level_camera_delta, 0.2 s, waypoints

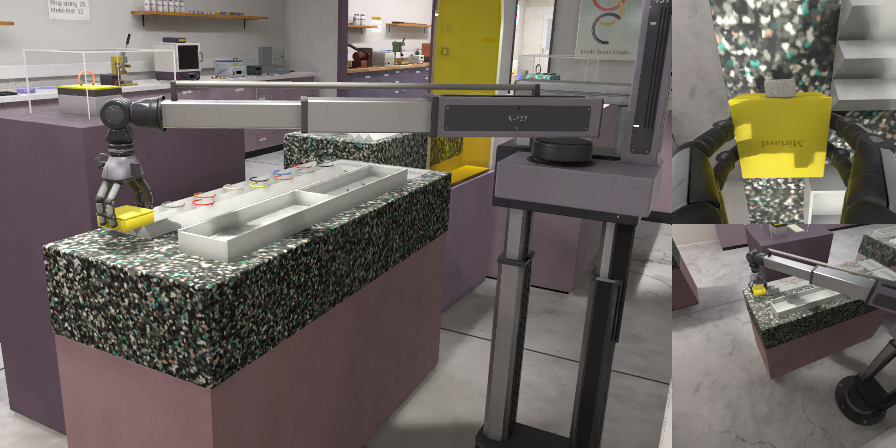R -502 429 1512, 0 100 0, 50 0 87, 89, tips 18 -55 148, 18 50 147, -18 50 147, -18 -54 147. Camera 1362, 0 28 96, 100 -1 0

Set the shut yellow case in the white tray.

R500489500500500500485t500514501i500476498m500475499r500529499
